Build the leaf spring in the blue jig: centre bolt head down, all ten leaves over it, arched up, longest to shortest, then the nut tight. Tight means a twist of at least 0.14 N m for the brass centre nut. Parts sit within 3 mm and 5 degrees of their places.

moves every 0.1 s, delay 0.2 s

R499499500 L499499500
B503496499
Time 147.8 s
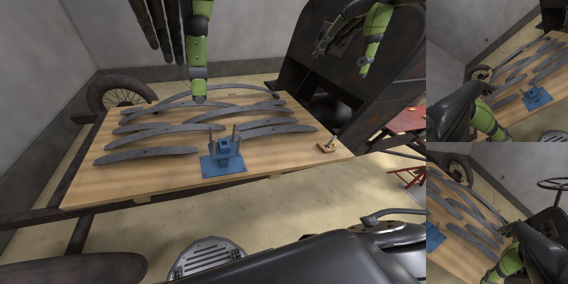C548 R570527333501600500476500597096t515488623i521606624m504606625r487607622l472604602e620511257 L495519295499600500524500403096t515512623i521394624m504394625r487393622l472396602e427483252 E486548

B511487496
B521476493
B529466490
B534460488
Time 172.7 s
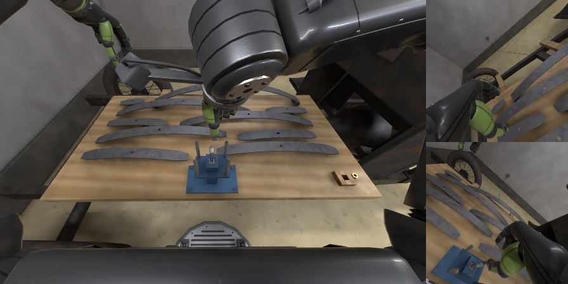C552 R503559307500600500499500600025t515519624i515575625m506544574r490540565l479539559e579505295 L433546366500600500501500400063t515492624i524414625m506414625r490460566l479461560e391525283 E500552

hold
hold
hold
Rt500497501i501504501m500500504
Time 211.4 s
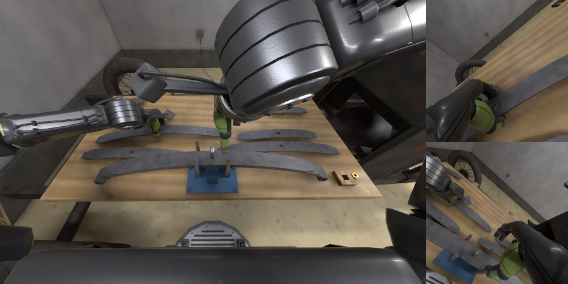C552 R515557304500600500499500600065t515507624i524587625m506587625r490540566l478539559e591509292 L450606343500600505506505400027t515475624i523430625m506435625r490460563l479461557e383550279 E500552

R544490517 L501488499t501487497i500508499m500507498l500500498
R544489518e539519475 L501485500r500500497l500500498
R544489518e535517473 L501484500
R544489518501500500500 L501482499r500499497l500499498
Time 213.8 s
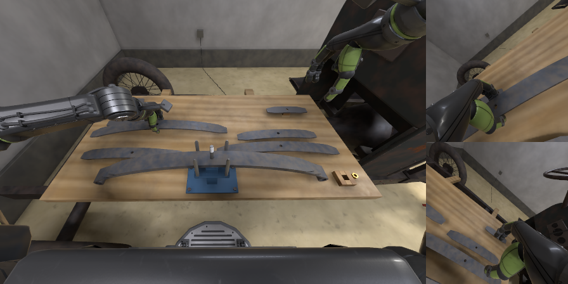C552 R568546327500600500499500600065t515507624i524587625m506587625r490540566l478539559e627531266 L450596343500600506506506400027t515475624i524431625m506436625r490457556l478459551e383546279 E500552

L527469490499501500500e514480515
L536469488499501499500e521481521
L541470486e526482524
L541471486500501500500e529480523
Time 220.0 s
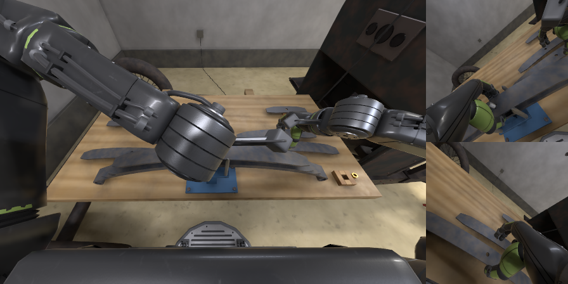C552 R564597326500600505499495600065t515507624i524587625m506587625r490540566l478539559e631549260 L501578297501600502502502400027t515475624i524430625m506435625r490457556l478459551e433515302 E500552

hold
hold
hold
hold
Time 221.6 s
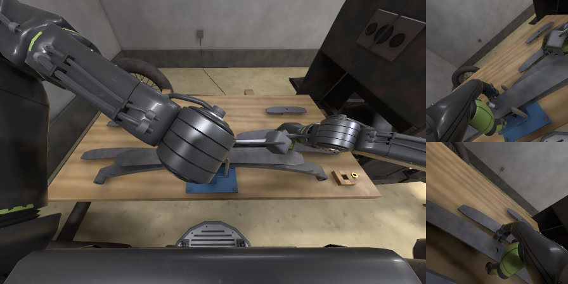C552 R565607327500600505500495600049t515514624i524578625m506578625r490540566l478539559e631551261 L501578297501600503502503400042t515483624i524422626m506430624r490458557l478459551e433515303 E500552

R499499500t500504500i500495500m500495500 Lm500499500l501501504
Rt500504500i499500500m500495500 L499498499t500498500m500506501r500500502l501501504
Rt500504500m501495500 L499490498m500508501r500500502
Rt500505500m501499500 L499481498r500500502
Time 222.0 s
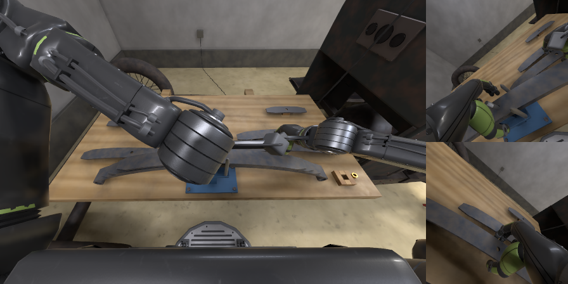C552 R565608327500600505500495600039t515518625i524573625m506572625r490540566l478539559e631551261 L501580297501600502502502400068t515494624i524413625m506407625r490460562l478461557e433516303 E500552

Rt500505500i500501500 L498470500499500500500r500500502l500500501e490485490
Rt499500500m500498500 L494462501498501500500r500500502e483484487
Rt500504499i500497500m499495499 L481464506r500500502
Rt500510497i500494499m499492497r500500497l501501498 L468472511499500500500
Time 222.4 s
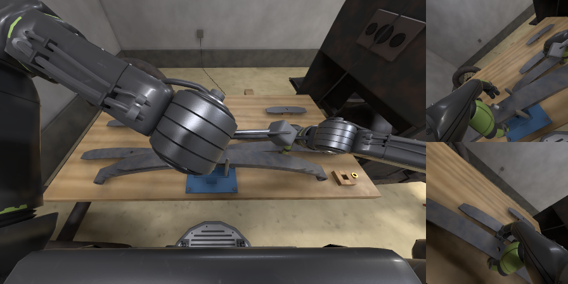C552 R565608327500600505500495600036t515522625i523575625m507571626r490540566l478539559e631551261 L500568297501600501501501400064t515493624i524413625m506413625r490460565l478461559e428510299 E500552

Rt501514497i500492499m499491497l501501497 L458480515
Rm500492497r500500497 L454486516
R499495499r500500497l501501498 L452490516
R499493499t501513497m500493498l501501498 L452490517
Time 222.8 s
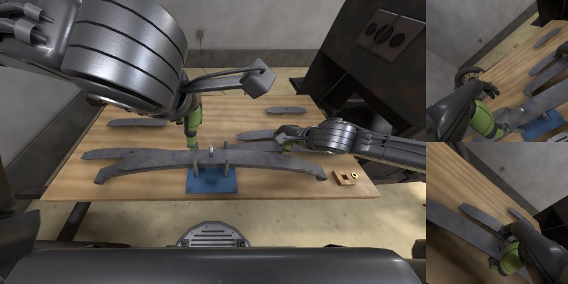C552 R565608326500600505500495600030t515524624i524572625m506568625r490540563l479540557e631551261 L484558304501600500501500400064t515493624i524413625m506413625r490460566l478461559e407514291 E500552

R499489499r500500497l500500498 L452490517500500501500
R499486500r500500497l500500498 L453489516
R499485500 L453489516
R499483499i499494499r500501497l500501498 L452489517e471517468
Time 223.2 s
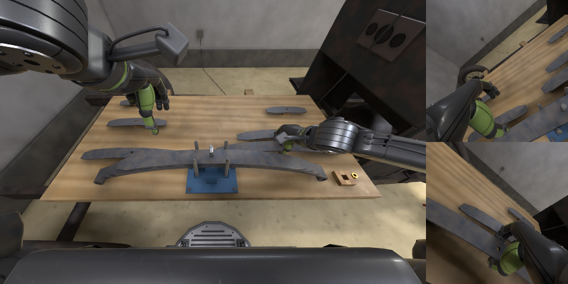C552 R565606326500600505500495600031t515524624i524572625m506568625r490540559l479540554e631550260 L463554311500600500501500400064t515493624i524413625m506413625r490460566l478461559e388524279 E500552

R500486499 L452490517
R500490499 L453490516
Rr499501499l500501499 L455490516
L458490515
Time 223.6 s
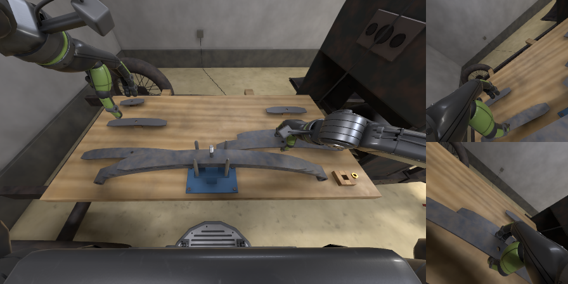C552 R565601326500600505500495600031t515524624i523572625m506568625r490541557l478541552e631549260 L442549320500600500501500400064t515493624i524413625m506413625r490460566l478461559e378532266 E500552

L468492511
L478495507
R500496499 L489497503
hold
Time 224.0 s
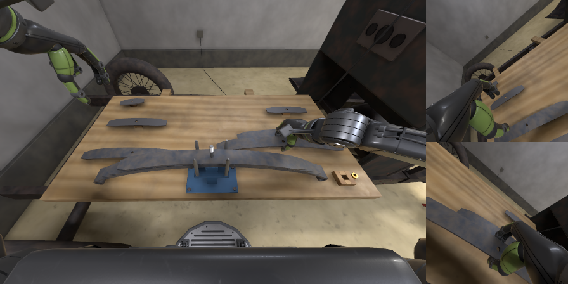C552 R565601326500600505500495600031t515524624i523572625m506568625r490542556l478542551e632549260 L428546325500600500501500400064t515493624i524413625m506413625r490460566l478461559e374536260 E500552

hold
hold
hold
hold
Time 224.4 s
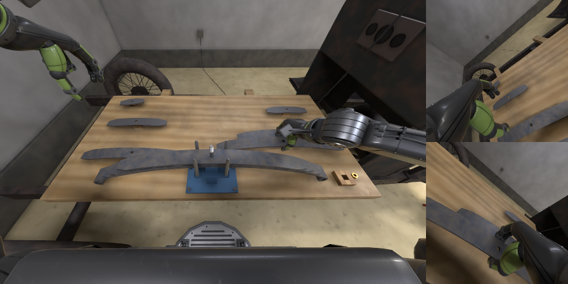C552 R565601326500600505500495600031t515524624i523572625m506568625r490542556l478542551e631549260 L427546326500600500501500400064t515493624i524413625m506413625r490460566l478461559e374536260 E500552

L500499498
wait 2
R498490499 L500499499
R496484498
R489478497
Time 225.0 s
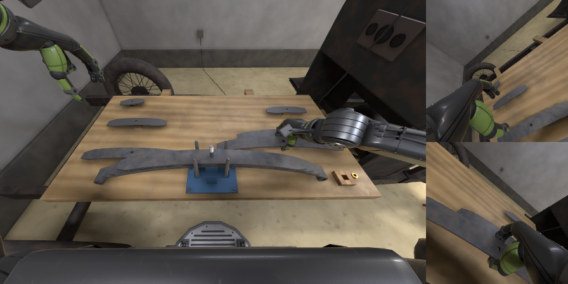C552 R565600326500600505500495600031t515524624i523572625m506568625r490542556l478542551e631549260 L427546326500600500501500400064t515493624i524413625m506413625r490460566l478461559e374536260 E500552

R481475496
R471473495500500499500
R463473494
R459472494e474480541
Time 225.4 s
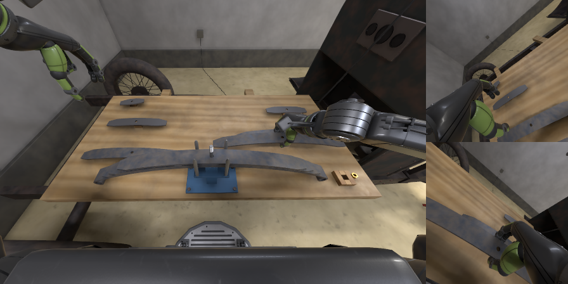C552 R559592326500600505500495600031t515524624i523572625m506568625r490542556l478542551e628546268 L427546326500600500501500400064t515493624i524413625m506413625r490460566l478461559e374536260 E500552

R458473493e469476540
R458473492e464475538
R458474492499500499500e461473535
R458473493e459474531
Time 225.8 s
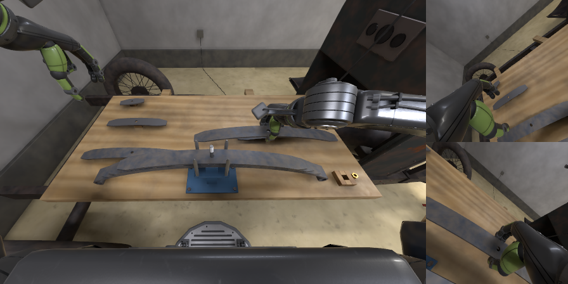C552 R539580322500600505500495600031t515524624i523572625m506568625r490542556l478542551e615536286 L427546326500600500501500400064t515493624i524413625m506413625r490460566l478461559e374536260 E500552

R458473493e458475526
R458473493e456476522
R459474492e456477517
R462477486e459478512
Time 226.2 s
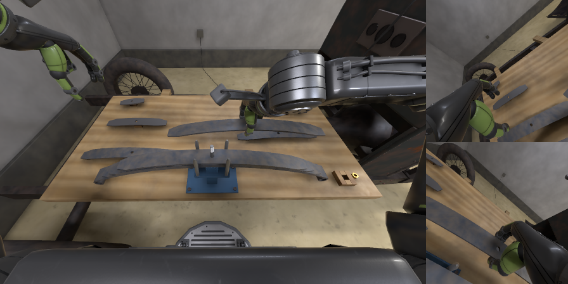C552 R522571320501600504500496600031t516524624i523572625m506568625r490542556l478542551e596525298 L427546326500600500501500400064t515493624i524413625m506413625r490460566l478461559e375535260 E500552

R469481480499500500500e464480507
R480486474e473479500
R490492472e483475492
R497496476e490481492
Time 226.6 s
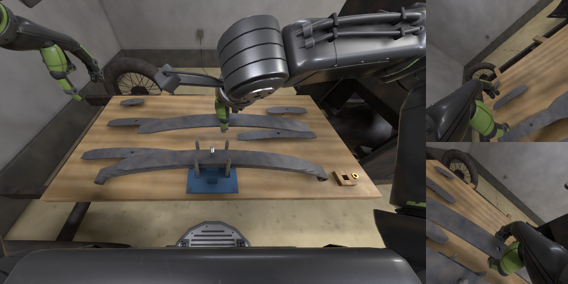C552 R507563313501600503500497600031t516524624i523572625m506568625r490542556l478542551e580516301 L428546325500600500501500400064t515493624i524413625m506413625r490460566l478461559e375536260 E500552

R500498483e494490496
R501498491e497497499
Re499499499
hold
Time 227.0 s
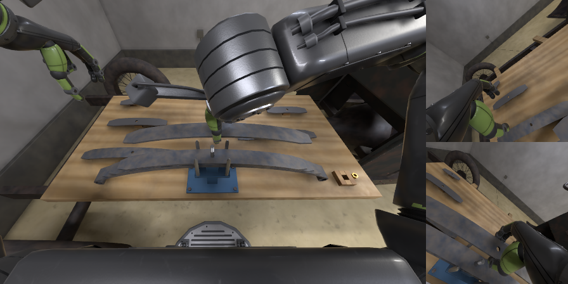C552 R504563304501600503500497600031t516524624i523572625m506568625r490542556l478542551e577511299 L428546326500600500501500400064t515493624i524413625m506413625r490460566l478461559e375536260 E500552

hold
hold
hold
R502497499
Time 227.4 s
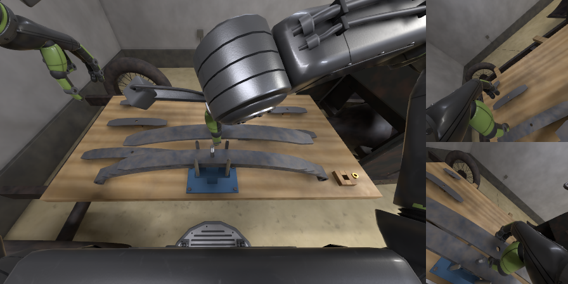C552 R504562304501600503500497600031t516524624i523572625m506568625r490542556l478542551e577511299 L428546326500600500501500400064t515493624i524413625m506413625r490460566l478461559e375535260 E500552

R503497498
hold
Rt500512498r500501499l500500499
hold
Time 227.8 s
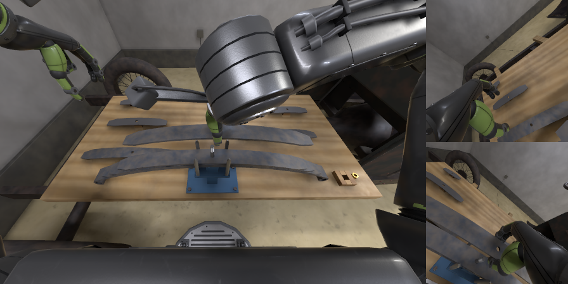C552 R505563304501600503500497600031t516524624i523572625m506568625r490542556l478542551e578511299 L428546326500600500501500400064t515493624i524413625m506413625r490460566l478461559e375535260 E500552

hold
R499497496
R497498492500499500500
R495498488
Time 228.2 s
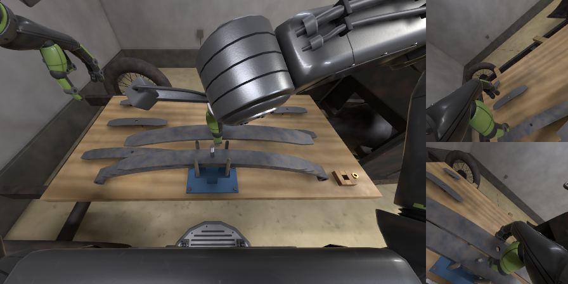C552 R505563304501600503500497600031t515524624i523572625m506568625r490543556l478542551e577510299 L428546326500600500501500400064t515493624i524413625m506413625r490460566l478461559e375535260 E500552

R494499487
R494500489
R496501492
R499502495
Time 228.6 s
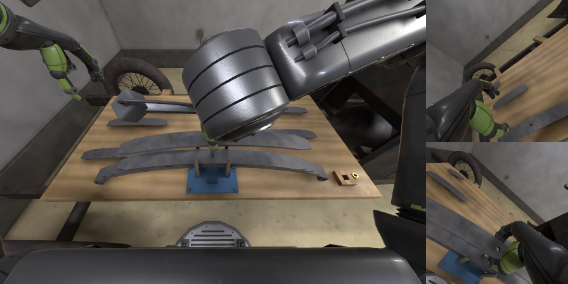C552 R501564299501600503499497600031t515523625i523572625m506568625r490543555l478542551e573509299 L428546326500600500501500400064t515493624i524413625m506413625r490460566l478461559e375535260 E500552

R501503498500499500500t500514497m500494498
R501503499
R501502499
R501502498
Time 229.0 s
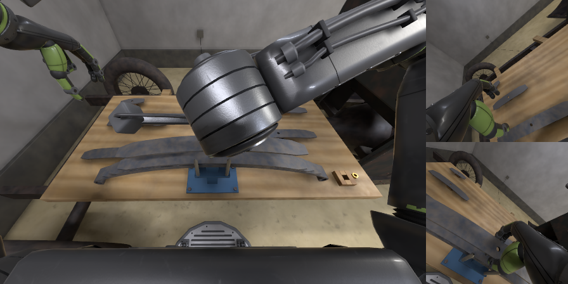C552 R501566298501600503498497600031t515524624i523572625m506568625r490543555l478542551e572510300 L428546326500600500501500400064t515493624i524413625m506413625r490460566l478461559e375535260 E500552

R501501498
R501500499
R501500499
R501501499
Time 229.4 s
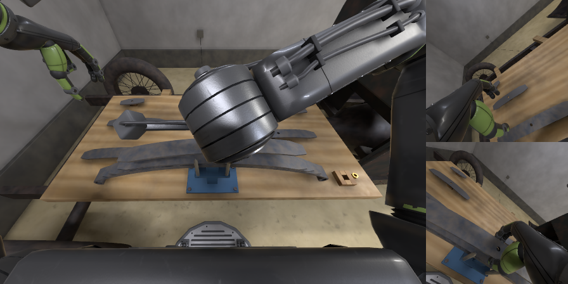C552 R501568298501600503498497600031t515524624i523572625m506568625r490543555l478542551e571511301 L428546326500600500501500400064t515493624i524413625m506413625r490460566l478461559e375535260 E500552

R501501499
hold
hold
hold
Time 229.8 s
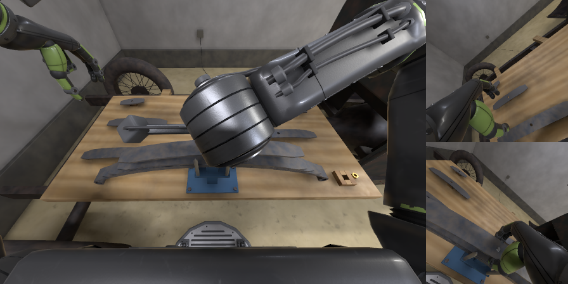C552 R501570298501600503498497600031t515524624i523572625m506568625r490543555l478542551e571511301 L428546326500600500501500400064t515493624i524413625m506413625r490460566l478461559e375535260 E500552

R501498499501501501500
R501499499501502501500t502513497
R502500499500502501500
R502502499500502501500
R501506499500502501500
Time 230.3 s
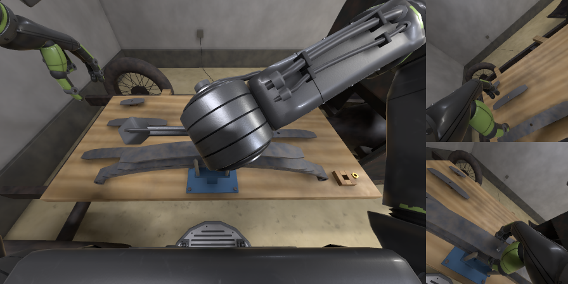C552 R501571298500600503500497600031t515524624i523572625m506568625r490543555l478542551e570512301 L428546326500600500501500400064t515493624i524413625m506413625r490460566l478461559e375535260 E500552

R501508499
R501504499
hold
R501497498
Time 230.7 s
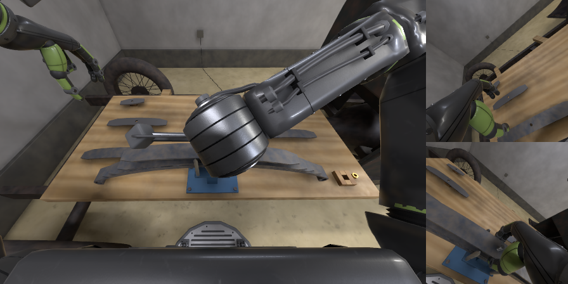C552 R501575298499600503502497600030t515524624i523571625m506567625r490543555l478542551e570513303 L428546326500600500501500400064t515493624i524413625m506413625r490460566l478461559e375535260 E500552

hold
R501499499t501510498i499496499m500496499 L501500498
Rt500503500i500498500m500499500 L501506497
R501499499t500499500i500501500m500501500 L501515496
